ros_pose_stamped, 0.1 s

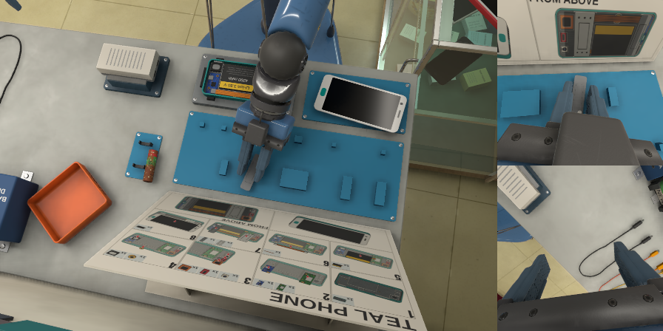R 520 -272 1046, 8 5 -100, 97 -25 7, 94. L 548 217 870, 72 1 -69, 1 -100 0, 24. Base. Camera 698 357 1620, -20 -19 -96, -41 91 -9
right_pose: {position: {x: 0.5202, y: -0.2717, z: 1.0463}, orientation: {x: 0.789, y: 0.613, z: 0.049, w: 0.006}}
right_gripper: {position: 0.0940}
left_pose: {position: {x: 0.5476, y: 0.2171, z: 0.8699}, orientation: {x: -0.920, y: -0.002, z: -0.392, w: 0.003}}
left_gripper: {position: 0.0236}
base: {forward: 0.0000, left: 0.0000, turn_left: 0.000}

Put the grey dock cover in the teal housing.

right_pose: {position: {x: 0.5202, y: -0.2717, z: 1.0462}, orientation: {x: 0.789, y: 0.613, z: 0.049, w: 0.006}}
left_pose: {position: {x: 0.5477, y: 0.2172, z: 0.8698}, orientation: {x: -0.920, y: -0.003, z: -0.392, w: 0.003}}
left_gripper: {position: 0.0206}
base: {forward: 0.0001, left: -0.0001, turn_left: -0.001}
